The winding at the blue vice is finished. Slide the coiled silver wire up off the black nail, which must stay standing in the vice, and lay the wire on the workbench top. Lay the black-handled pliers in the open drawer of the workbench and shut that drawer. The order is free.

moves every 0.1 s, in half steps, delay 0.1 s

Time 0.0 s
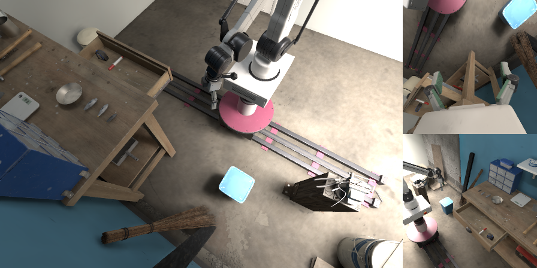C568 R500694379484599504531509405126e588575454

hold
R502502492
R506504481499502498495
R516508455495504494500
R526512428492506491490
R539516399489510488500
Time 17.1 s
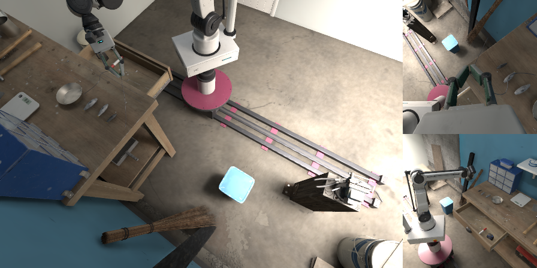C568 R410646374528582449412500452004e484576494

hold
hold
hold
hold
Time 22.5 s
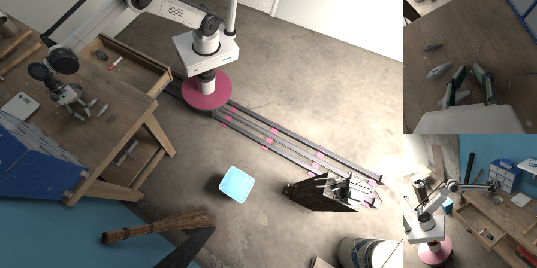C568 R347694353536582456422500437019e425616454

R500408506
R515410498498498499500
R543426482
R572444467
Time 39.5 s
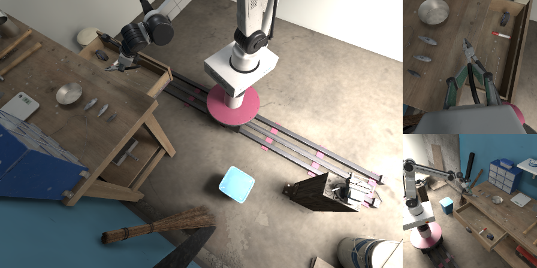C568 R392670410441579520518489598012e534578455

R434498664502556501500
R448498637504546501500
R460498613502538501500
R473498582502528501500
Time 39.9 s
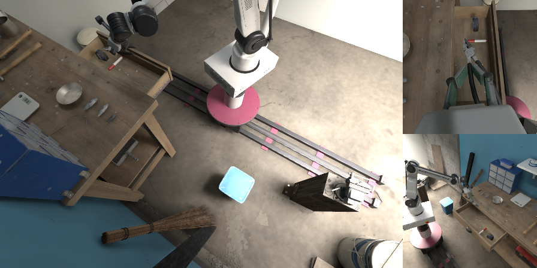C568 R382670436450578537547489588012e526580456

R482498553502518501500
R491498529502510501500
hold
hold
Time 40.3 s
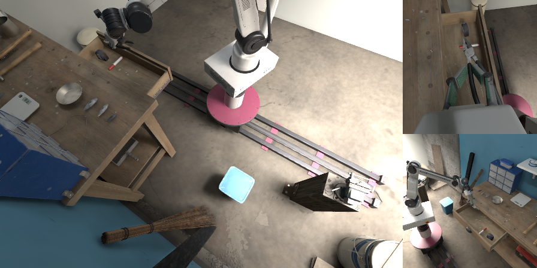C568 R379670445454578542555489583012e522581456

hold
hold
R500510500
R501524498
R500550500498500501500
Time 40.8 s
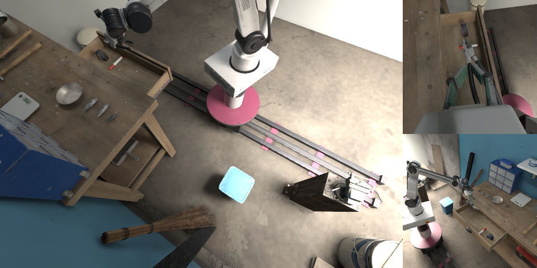C568 R379670445454578542556488582012e521581456

R501572498495500503500
R500596500494500505500
R500612500493500504500
R501622498493500504500
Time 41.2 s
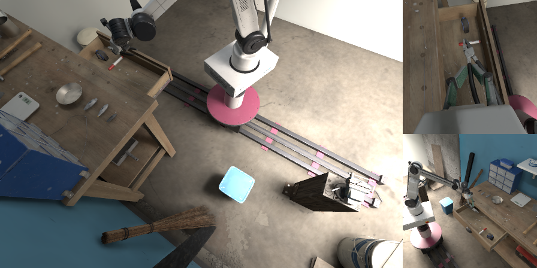C568 R378683445452578541556491582012e518583455

R501624498493500504500
R502624499493500504500
R501622498493500504500
R500620500493500504500
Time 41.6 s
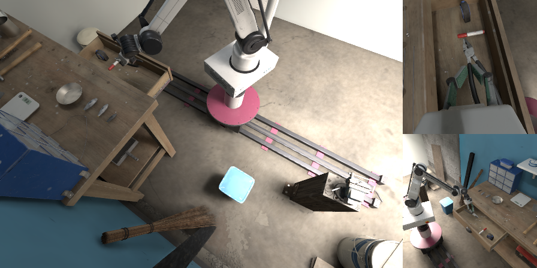C568 R378704445450578538556496583012e509587453

R501614498493500504500
R502602501493500502500
R502586501
R502568501
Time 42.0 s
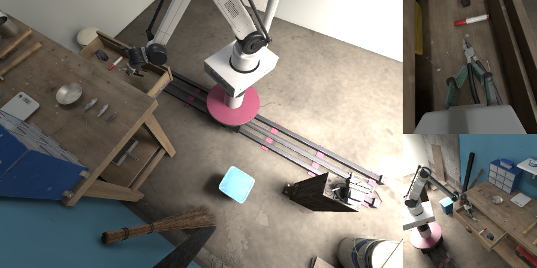C568 R378723445448578534556501583012e498593450

R502554501498500499500
R502542499
R502534499
R501526498
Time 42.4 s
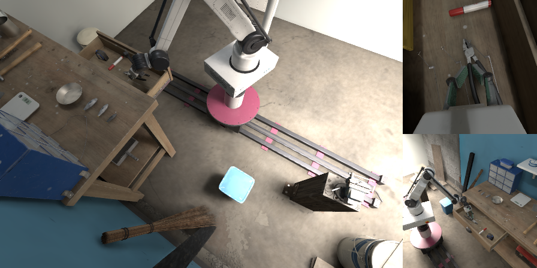C568 R379733445448579533556502583012e491598448

R501518498
hold
hold
hold
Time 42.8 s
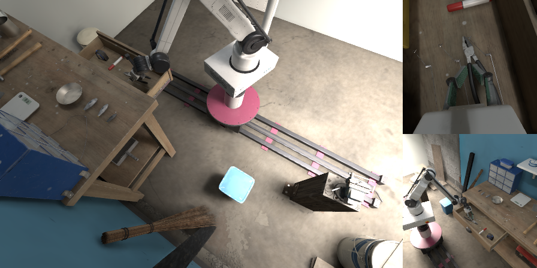C568 R379736445448579533556502583012e489600448

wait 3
R502498501500500500510
R502494501500500500507
R501478502
R503456505
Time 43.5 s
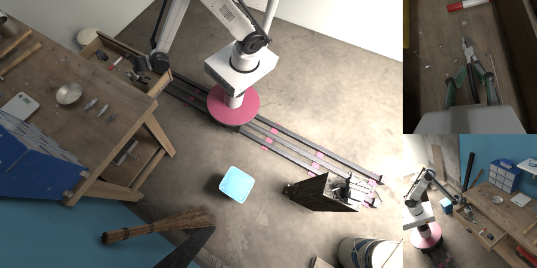C568 R379735445448579533556502583020e489600448

R504424507
R507394511
R509374513
R509368517499496502500
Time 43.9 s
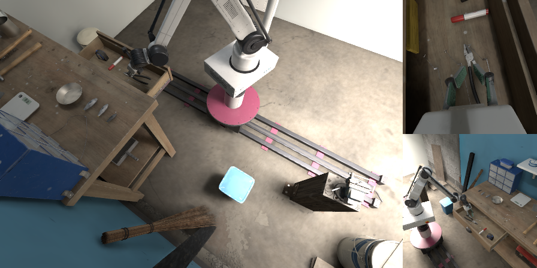C568 R379725446448579533556502583020e496594450

R512382522501490502500
R514406531501480504500
R518438539500470506503
R521466548500460508500
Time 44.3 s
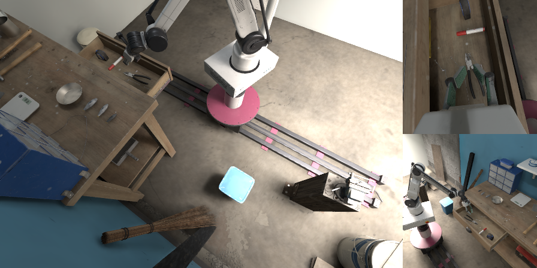C568 R382704450446579530551502586020e511585456

R524484553500454508500
R525494557500450508500
R526498558500450508500
R526500558500450508500
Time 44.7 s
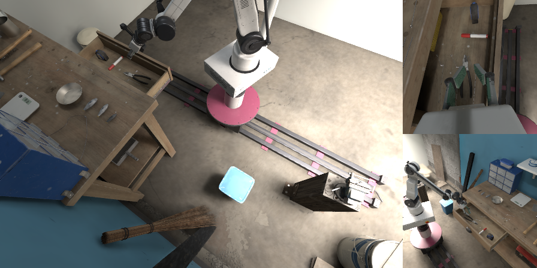C568 R385701459437576514527504596023e521581462

R527500556500450508503
R526500558500448508500
R526498558498448508504
R526498558498448508500
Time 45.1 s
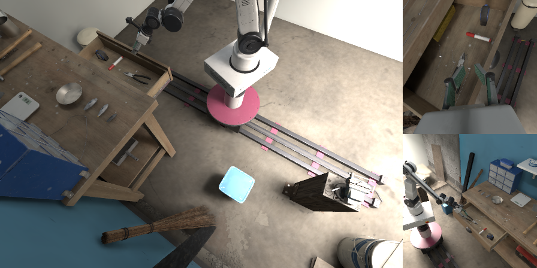C568 R390701468432573494498505600027e526579468

R527498556500450506500
R527498556500450508500
R528502554500448508500
R526506554500448508500
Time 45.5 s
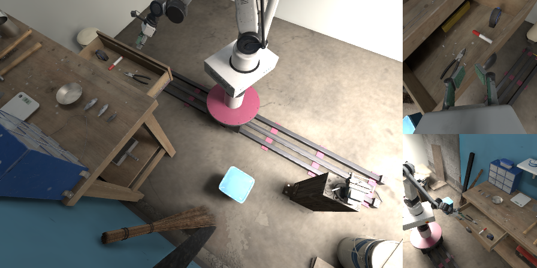C568 R395700478434570475469505595027e527579473

R522520544500448508500
R517542534500448508500
R509572519498448506492
R503598505498448506500
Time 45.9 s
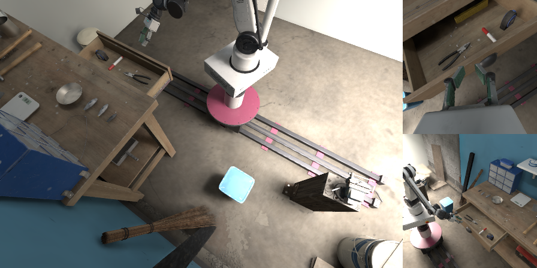C568 R398705485441567456442503582027e521582480

R500614494498450506486
R498616491500454506500
R499600489501462504500
R498574493501472502500
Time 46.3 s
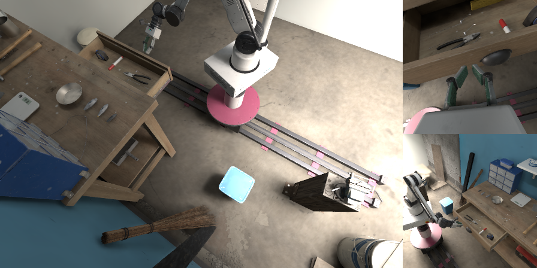C568 R398723484452564440422501563013e502592491

R499546496500482500500
R501522498500490500500
hold
hold
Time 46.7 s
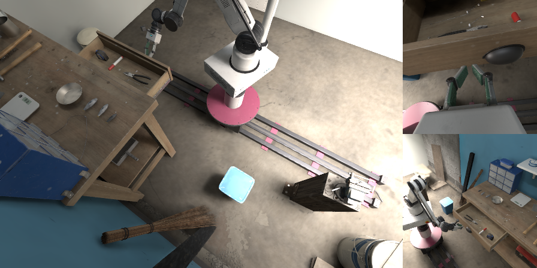C568 R398730484458564435416500554013e492600495

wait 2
R495500494
R491500489
R484500476
R477500464
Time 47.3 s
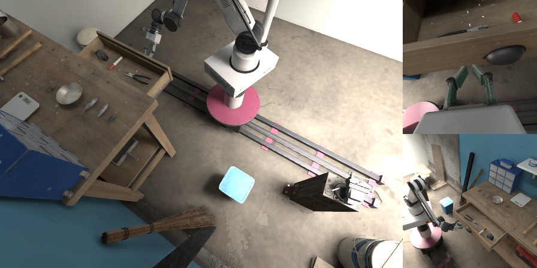C568 R398730483459564435416500554013e492600495

R466500446
R454500430
R442500409500500500497
R433500396500500500496
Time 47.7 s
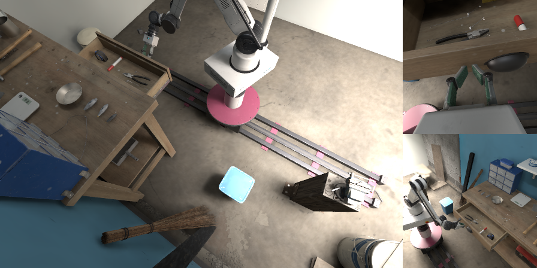C568 R393730476459564436416500554013e490600491

R430500393500500500508
R432500392
R430502391
R430500391
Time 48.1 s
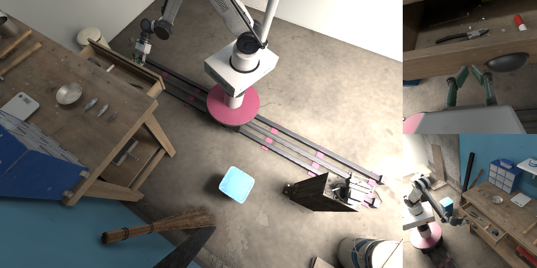C568 R383730460459565436416500554010e485602483

R430500391
R430500391
R432500392
R435500397
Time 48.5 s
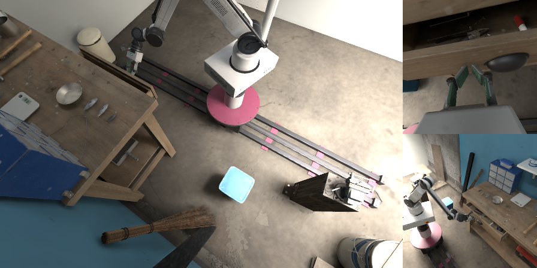C568 R372730443459565436416500554010e481605475

R440502407
R448502417
R456502430
R463500443
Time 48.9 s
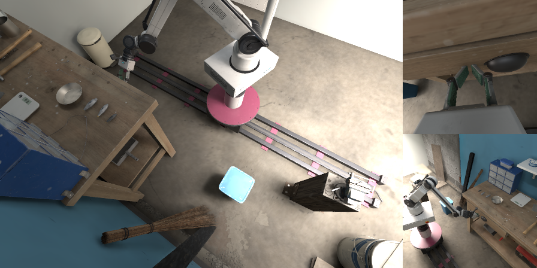C568 R362730428459565436416500554010e476609468

R471500456
R480502469
R487502481
R493502489
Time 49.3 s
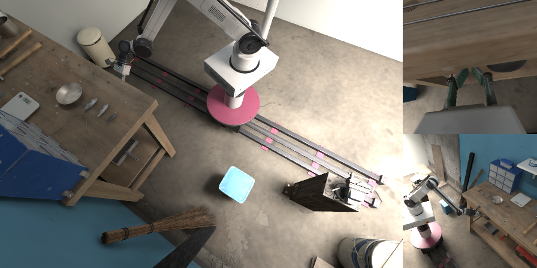C568 R357730420459565436416500554010e474611464

hold
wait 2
R496500493
R493500489
R490502484
